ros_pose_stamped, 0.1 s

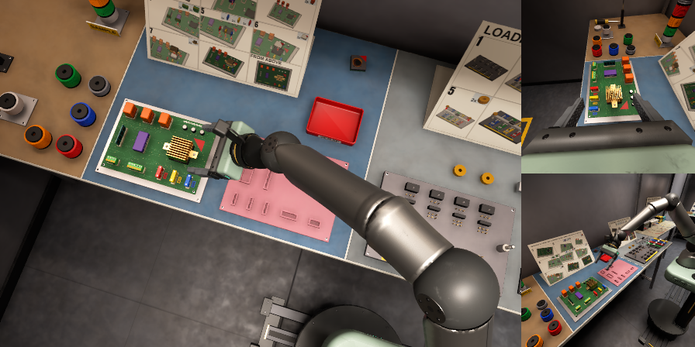R 399 609 164, -2 77 -63, 100 3 1, 90. Base. Camera 174 403 1048, 23 7 -97, 31 -95 0
pose: {position: {x: 0.3994, y: 0.6088, z: 0.1638}, orientation: {x: -0.629, y: -0.648, z: -0.301, w: 0.305}}
gripper: {position: 0.0895}
base: {forward: 0.0000, left: 0.0000, turn_left: 0.000}

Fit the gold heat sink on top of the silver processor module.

finished: true
